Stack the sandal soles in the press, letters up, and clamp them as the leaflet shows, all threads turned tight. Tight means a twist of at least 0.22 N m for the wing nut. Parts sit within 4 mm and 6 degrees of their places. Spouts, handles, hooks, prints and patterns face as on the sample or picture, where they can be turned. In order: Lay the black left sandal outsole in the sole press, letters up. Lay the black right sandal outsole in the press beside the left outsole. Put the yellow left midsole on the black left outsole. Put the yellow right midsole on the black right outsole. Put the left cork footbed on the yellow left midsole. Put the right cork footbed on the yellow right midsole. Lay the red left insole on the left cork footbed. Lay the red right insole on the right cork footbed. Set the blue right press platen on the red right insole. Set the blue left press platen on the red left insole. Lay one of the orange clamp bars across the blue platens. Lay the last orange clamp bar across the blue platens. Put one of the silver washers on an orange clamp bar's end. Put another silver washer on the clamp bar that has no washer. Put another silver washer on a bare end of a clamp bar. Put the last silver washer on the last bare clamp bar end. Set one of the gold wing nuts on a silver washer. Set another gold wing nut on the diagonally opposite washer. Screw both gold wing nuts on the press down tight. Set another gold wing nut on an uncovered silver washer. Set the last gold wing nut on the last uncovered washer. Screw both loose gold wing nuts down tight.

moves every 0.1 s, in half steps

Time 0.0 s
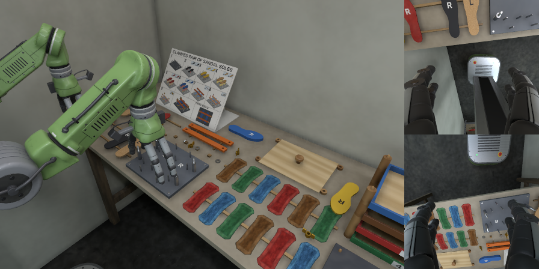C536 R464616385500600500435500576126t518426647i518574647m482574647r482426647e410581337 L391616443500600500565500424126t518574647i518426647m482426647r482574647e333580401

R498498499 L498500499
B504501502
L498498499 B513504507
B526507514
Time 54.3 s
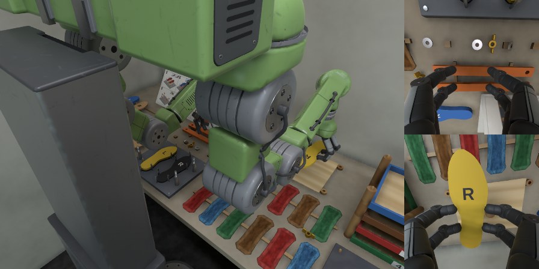C536 R591644424500600500433500574042t518470631i518528630m482525630r482474630e541602368 L504660478500600499426500567055t519535646i518465646m482464646r482536646e456618421

hold
B499502500
B495510500
B489520499
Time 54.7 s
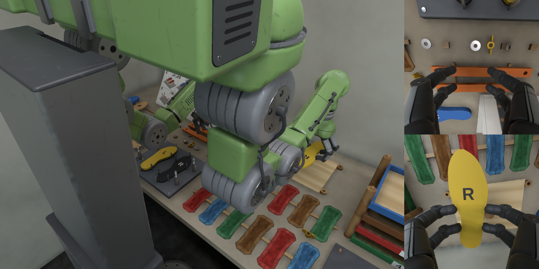C536 R589644425500600500433500574042t518470631i518528630m482525630r482474630e540602369 L502660478500600500426500567055t519535646i518465646m482464646r482536646e454618422

B484531499
B479540499
R489494502 B475547499
Rt500505497i500493498m500494498 B472552498
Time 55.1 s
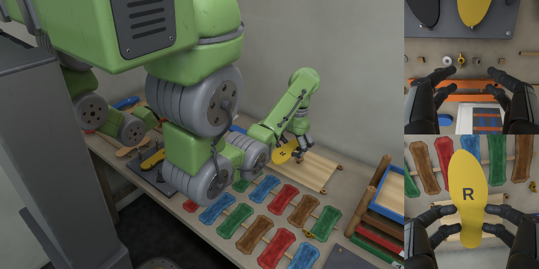C536 R568644429500600500433500574042t518470631i518528630m482525630r482474630e522602373 L482660483500600500426500567055t519535646i518465646m482464646r482536646e436618426

B471556498
B470558498
B470557499
B471554499
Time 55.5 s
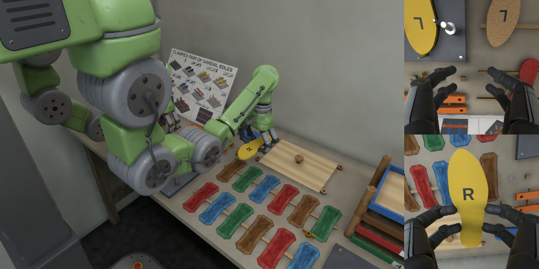C536 R542644435500600500434500575042t518470630i518528630m482525630r482474630e495602379 L455660490500600499426500568055t519535646i518465646m482464646r482536646e410618433

B473549499
B477544498
B481536499
B486526499
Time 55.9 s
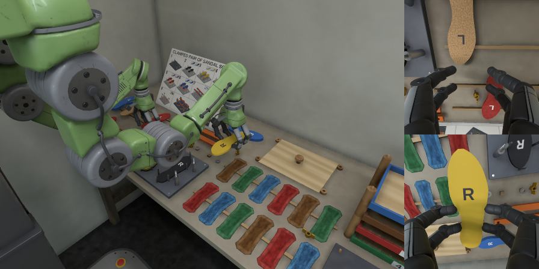C536 R521643440501600500434501575042t518470630i518528630m482525630r482474630e474602384 L435660494501600499426501568055t519535646i518465646m482464646r482536646e389618438

B492516500
hold
hold
hold
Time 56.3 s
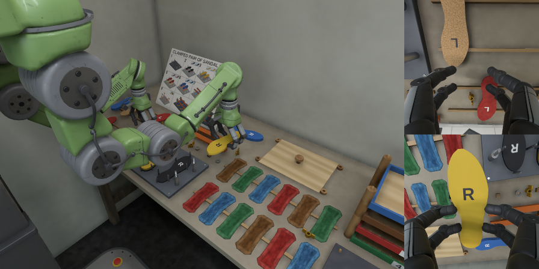C536 R520644440500600500434500575042t518470630i518528630m482525630r482474630e469602385 L434660495500600499427500568055t519535646i518465646m482464646r482536646e384618439

hold
hold
hold
hold
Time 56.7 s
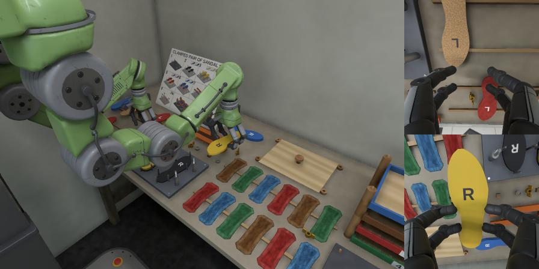C536 R519644440500600500434500575042t518470630i518528630m482525630r482474630e469602385 L433660495500600500426501568055t519535646i518465646m482464646r482536646e384618439

hold
hold
hold
R475502493500492500500 L485504465
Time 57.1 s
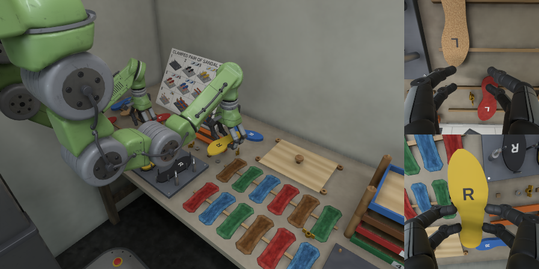C536 R519644440500600500433500575042t518470630i518528630m482525630r482474630e469602385 L433660494500600500426500568055t519535646i518465646m482464646r482536646e384618439

R451506490500478500500 L467510430
R444506488500456500500 L456514408
R450506489500436500500 L456514405501498501500
R457506490500426500500 L466514420
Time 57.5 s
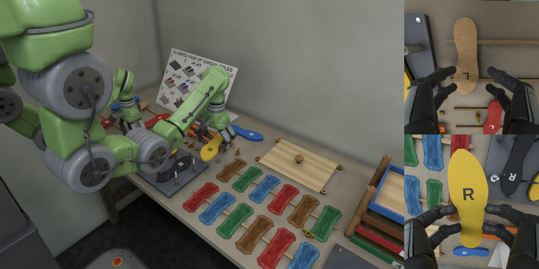C536 R508646438501600500411500545042t518470630i518528630m482525630r482474630e462604381 L424663475500600501426499567055t519535646i518465646m482464646r482536646e373621425

R461508492500424500500 L475512442
R463508495500424500500 L488508468
R465506494500426503500
R465504494500426503500
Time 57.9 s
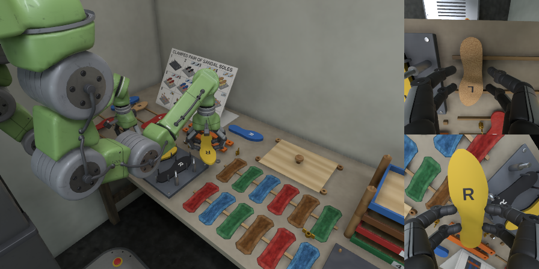C536 R500647437500600500400500490042t518470630i518528630m482525630r482474630e457603376 L422665470499600500426499567055t519535646i518465646m482464646r482536646e367622420

R464504492500424500500
R464506492500424500500
R466506492500424500500
R469504493500426500500
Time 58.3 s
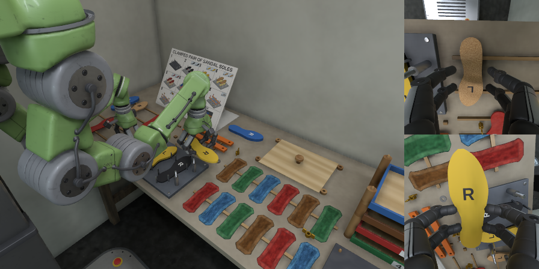C536 R493649436500600500422500438042t518470630i518528630m482525630r482474630e453602373 L422665470499600500426499567055t519535646i518465646m482464646r482536646e367622420

R468504494500426500500
R466504492500424500500
R466506492500424500500
R466506492500426500500
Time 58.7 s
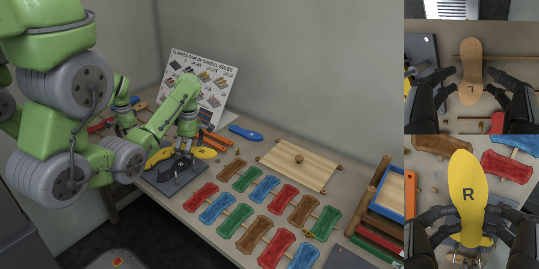C536 R486650435500600500468500405042t518470630i518528630m482525630r482474630e450601369 L422665470499600500426500567055t519535646i518465646m482464646r482536646e367622420

R466504492500426500500
R465506494500424500500
R464508492500424500500
R464510492500424500500
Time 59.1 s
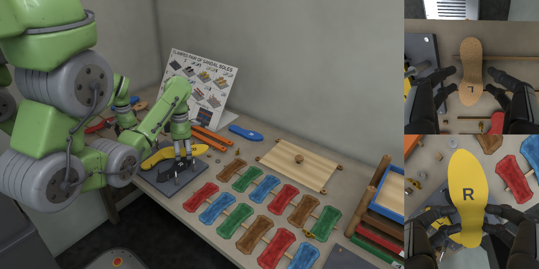C536 R479652433500600500524500403042t518470630i518528630m482525630r482474630e446599365 L422665470499600500426500567055t519535646i518465646m482464646r482536646e367622420

R462512494501426501500e490508482
R464520492501426501500m500494499e490518482 Le501502501
R465528491500430500500
R475536493500450500500
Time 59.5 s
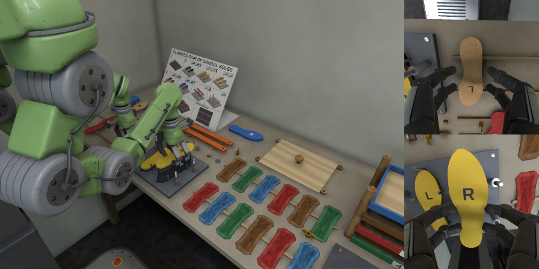C536 R471657432500600500570500428042t518470630i518528630m482525630r482475630e444602361 L422665470499600500426500567055t519535646i518465646m482464646r482536646e367622420

R489542497500476500500
R496528498500492500500t500503499i500494498m500495499r500506498
Ri500495499m500496499r500504498
hold
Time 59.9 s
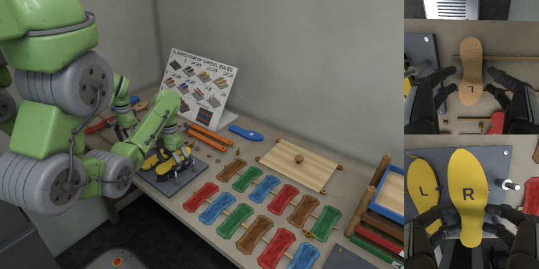C536 R470662432500600500574500433043t518470630i518529630m482526631r482474630e444603360 L422665470499600500426500567055t519535646i518465646m482464646r482536646e367622420

hold
R497504497t500503499 L497508497500498497500
R496512496501502499500 L497516497
R497524497 L499520499
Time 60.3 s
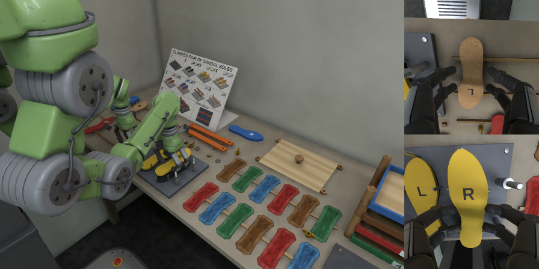C536 R470664432500600500574500433043t518470630i518529630m482526631r482474630e443604359 L422667470500600500425500566055t519535646i518465646m482464646r482536646e367623420

R499534499 L500520497
R499534499 L499516499
R499528499 L500510500
R499514499 L499506499
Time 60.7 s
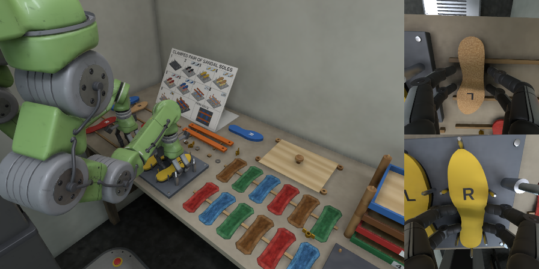C536 R470670432500600500574500432043t518470630i518529630m482526631r482474630e443607359 L422670470500600500425500566055t519535646i518465646m482464646r482536646e366624419

R499504499
hold
L499498499
Rt500502499i500496498m500497499r500504499 Lt500498500i500503500m500502500r500497500
Rt500501500i500499500m500499500r500501500 Lt500492500i500508500m500508500r500492500
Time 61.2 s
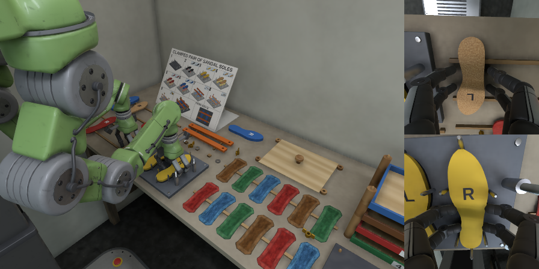C536 R470671432500600500574500432043t518470630i518529630m482526631r482474630e443607359 L422670470501600500425500566055t519535646i518465646m482464646r482536646e366624419

R499498499t500499500i500501500m500501500r500499500 L499500499t500488500i500512500m500512500r500488500
Rt500498500i500501500m500501500r500499500 Lt500489500i500511500m500511500r500489500
Rt500498500i500502500m500502500r500498500 L499500499t500501500i500501500m500502500r500498500
R500496497t500497500i500502501m500503500r500498500 Lt500499499i500505498m500509498r500491498
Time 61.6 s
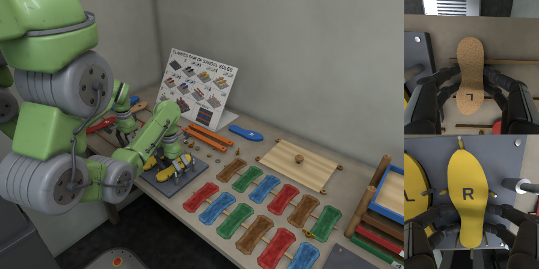C536 R470670432500600500574500432047t518468631i518530630m482527631r482472630e443607359 L422670470501600500425500566038t519527647i518473647m482469647r482531647e366624419

R500490497t500496503i500506506m500508503r500493504 Lt500494497i500512496m500516496r500485495
R499468499t500496506i500507508m500512508r500491507 Lt500492497i500513495r500484495
R504444499i500504505m500512508r500493506 L499494499i500512497m500515496
R527424494i500501502m500509505 L499470499
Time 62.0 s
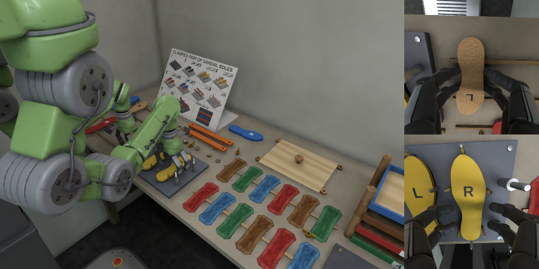C536 R470664432501600501574500433058t518463636i518537637m482538638r482464636e443605359 L422670470501600500425500566036t519527645i518474645m482470646r482530646e366624419

R557416492m500500501 L503440500i500511497m500515496
R588432491t500501500m500497499e522478531 L518416502e511486509
R611456486m500496498 L537410502
R621472486t500500501 L567430475
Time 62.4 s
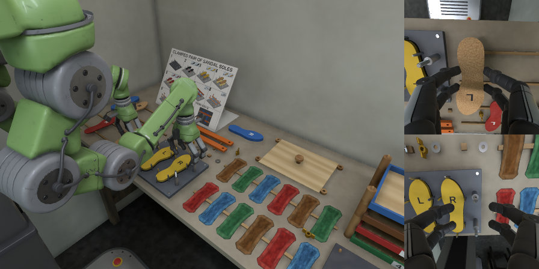C536 R488650430500600501574501432057t518464637i518537637m482538638r482463637e448599365 L426654470501600501425500566037t519527645i518474646m482470646r482530646e371619423

R623478484 L587456441
R615480470 L591470419
R600480453 L586478413
R573482443 L568508423
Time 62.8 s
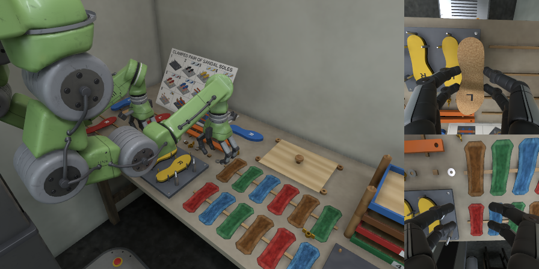C536 R513646424500600500574501432057t518464638i518537637m482537637r482463637e458595370 L445647455500600501425499566037t519527645i518474646m482470646r482530646e379613426

R546484446 L552540441
R522490467 L527556468
L508554491
L499534501
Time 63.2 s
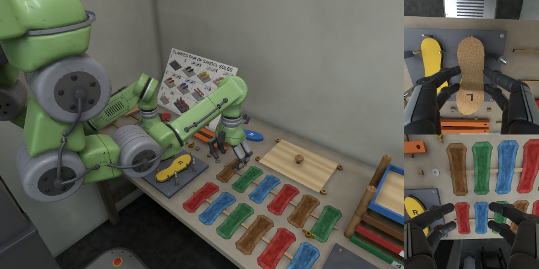C536 R519644416500600501574500432057t518464638i518537637m482537637r482463637e459594369 L452657447500600500425500566037t519527645i518474646m482470646r482530646e383620426

Re501508501
hold
hold
L499504499
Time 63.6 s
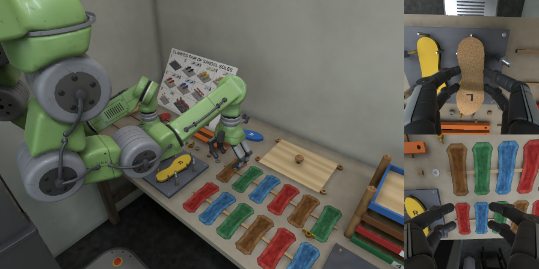C536 R519644416501600500574500432057t518464638i518537637m482537637r482463637e459595369 L452659448501600500425500566037t519527645i518474646m482470646r482530646e382621426

L500510500
L500518500
L497524500
L497526500500500500500
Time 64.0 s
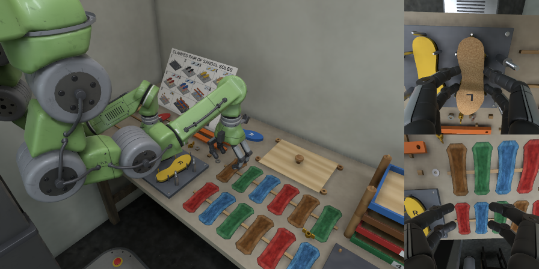C536 R519644416500600500574500432057t518464638i518537637m482537637r482463637e459595369 L452663448500600500425500566037t519527645i518474646m482470646r482530646e382623425

L499520499
L499510499
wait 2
Lt500495499i500508498m500511497r500488497
Lt500498499i500503499m500504499r500496499
Lt500501500i500499500m500499500r500501500
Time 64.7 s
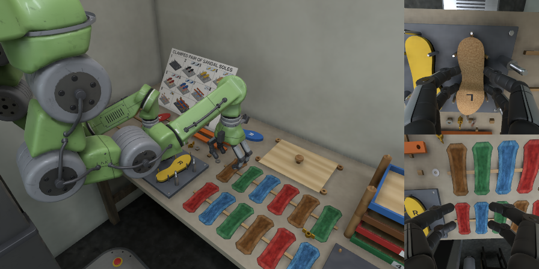C536 R519644416500600500574500432057t518464638i518537637m482537637r482463637e459595369 L452665448500600500425500566038t519527645i518473646m482469646r482531646e381624425

Lt500501500i500499500m500499500r500501500
L497496500t500502500i500498500m500498500r500502500
L497490500t500502500i500498500m500498500r500502500
L499466499t500506500i500493500m500495500r500505500
L497440503i500493500m500496500r500504500
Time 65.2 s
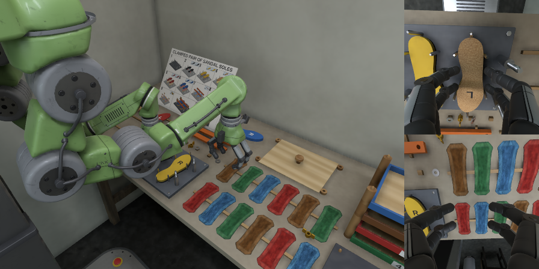C536 R519644416500600500574500432057t518464638i518537637m482537637r482463637e459595369 L452662448500600500425500566044t519530646i518471646m482467646r482534646e382623425

L489420523t500505501i500494501r500502500
L476418551m500499500
L461448583t500502501
L450486606i500499500
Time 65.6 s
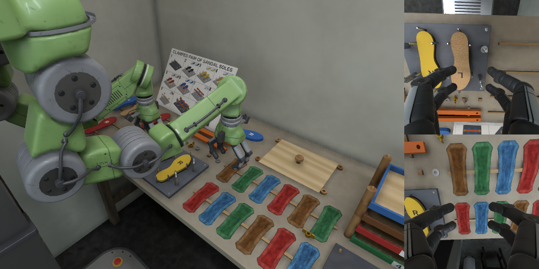C536 R519644416500600500574500432057t518464638i518537637m482537637r482463637e459595369 L448647458501600500425501566055t519535646i518465647m482464646r482536646e382613428

L447510617501500501500
L448520619
R499500499 L448524619
L447524617
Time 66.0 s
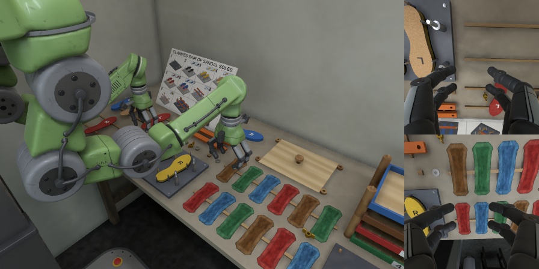C536 R519644416500600500574500432057t518464638i518537637m482537637r482463637e459595369 L436651484500600499425501566056t519536647i518464647m482464646r482536646e383614435

L447524617
L448522616
L448522619
L448524619
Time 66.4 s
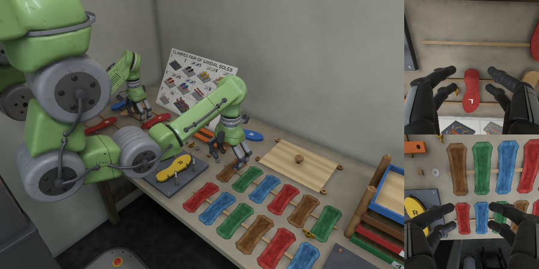C536 R519644416501600500574500432057t518464638i518537637m482537637r482463637e459595369 L425656509500600499425501567056t519536647i518464647m482464646r482536646e385614447

L448524619503500500500
L448522616
L453520609
L456518601
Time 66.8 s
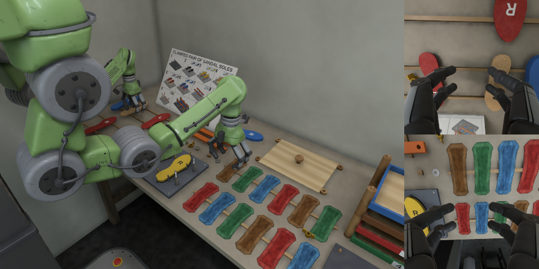C536 R519644416501600500574500432057t518464638i518537637m482537637r482463637e459595369 L414662534500600499425501567056t519536647i518464647m482464646r482536646e386610463

L466512582
L475508560
L487504530
L497498508
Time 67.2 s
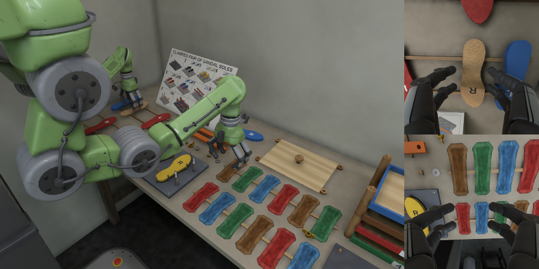C536 R519644417501600500574500432057t518464638i518537637m482537637r482463637e459595369 L408665547500600499425500567056t519536647i518464647m482464646r482536646e385605474

hold
hold
hold
hold
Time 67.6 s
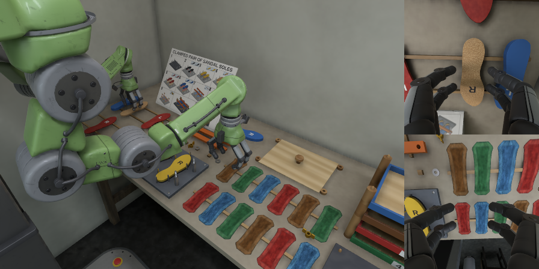C536 R519644416501600500574500432057t518464638i518537637m482537637r482463637e459595369 L408664547500600500425500567056t519536647i518464647m482464646r482536646e385605474

L501500499
hold
hold
hold
L500506497
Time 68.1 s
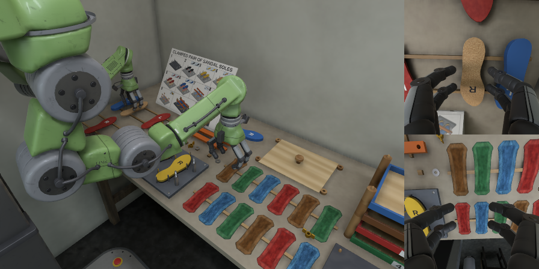C536 R519644416501600500574500432057t518464638i518537637m482537637r482463637e459595369 L409665547500600500425500567056t519536647i518464647m482464646r482536646e385605474

L500516497500502500500
L500520497
L500518497
L500514497
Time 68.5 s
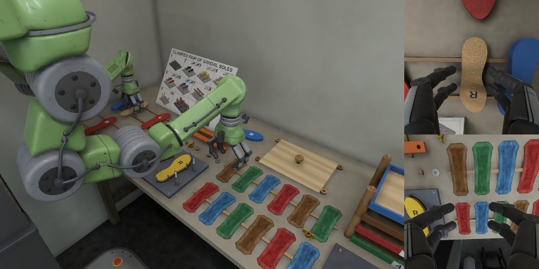C536 R519644416501600500574500432057t518464638i518537637m482537637r482463637e459595369 L409669547500600500426500567056t519536647i518464647m482464646r482536646e385606473

L499510499
L499504499
hold
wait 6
Lt500494500i500506500m500505500r500495500
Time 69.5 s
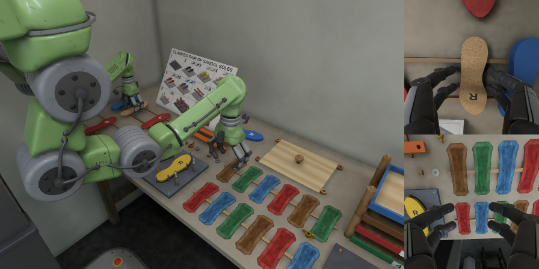C536 R519644416501600500574500432057t518464638i518537637m482537637r482463637e459595369 L409670547500600500426500567056t519536647i518464647m482464646r482536646e385606473

L497500497t500489500i500511500m500511500r500489500
Lt500488500i500512500m500512500r500488500
Lt500499500i500502500m500502500r500498500
Lt500499499i500504499m500507499r500494499
Lt500494497i500510496m500514496r500487496
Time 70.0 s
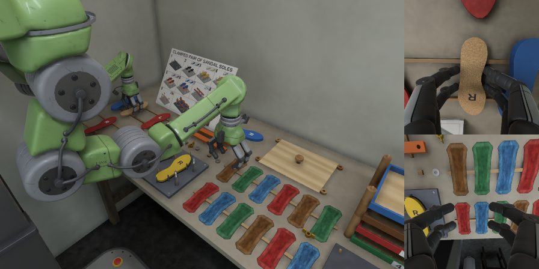C536 R519644416501600500574500432057t518464638i518537637m482537637r482463637e459595369 L408670547500600500426500567041t519528647i518472647m482469647r482531647e385606473

Lt500490496i500514495m500517495r500483495
L499494496t500491497i500512496
L495472483t500492498i500511497
L491450465m500515496
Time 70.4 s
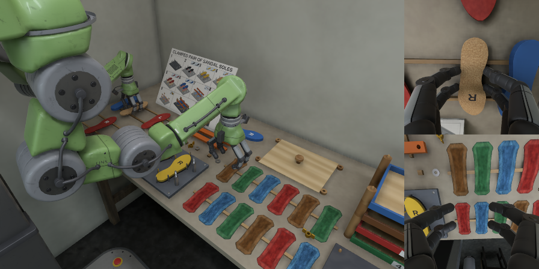C536 R519644417501600500574500432057t518464638i518537637m482537637r482463637e459595369 L408668546500600500426500567036t518527645i518474645m482470646r482530646e385607472

L490440434
L495442405
L519454386
L543466383
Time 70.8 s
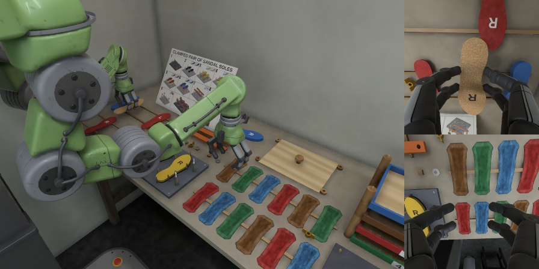C536 R519644416501600500574500432057t518464638i518537637m482537637r482463637e459595369 L408657528500600501426499567037t518527646i518474645m482470646r482530646e382612457

L560478387497500500500
L569484391
Re501502501 L571486391e502498442
L570486389
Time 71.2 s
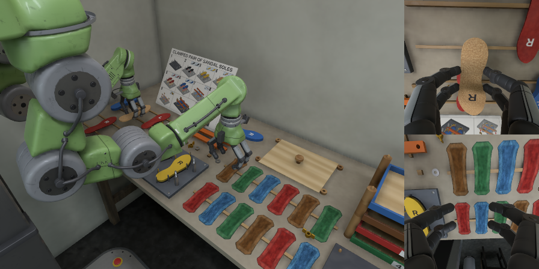C536 R519644416500600500574500432057t518464638i518537637m482537637r482463637e459595369 L422653504500600501426499567037t518527646i518474645m482470646r482530646e382614442

L567486389
L569486388
L570484389
L571484391
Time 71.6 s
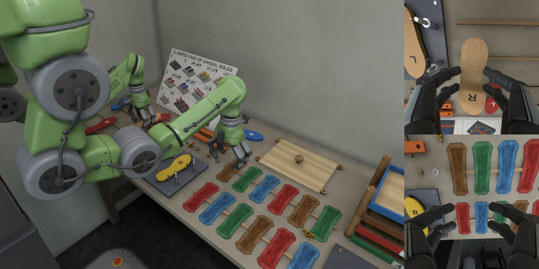C536 R519644416501600500574500432057t518464638i518537637m482537637r482463637e459595369 L437650481500600501426499567037t518527646i518474645m482470646r482530646e382614433

L571484391
L570486389
L569486391
L569484391
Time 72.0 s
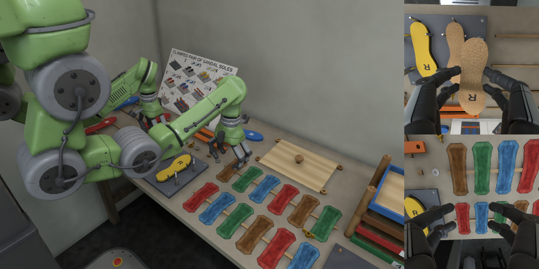C536 R519644416500600500574500432057t518464638i518537637m482537637r482463637e459595369 L453647458500600501426499567037t518527646i518474645m482470646r482530646e387612429

L569486388
L567494392
L556522410
L542550433
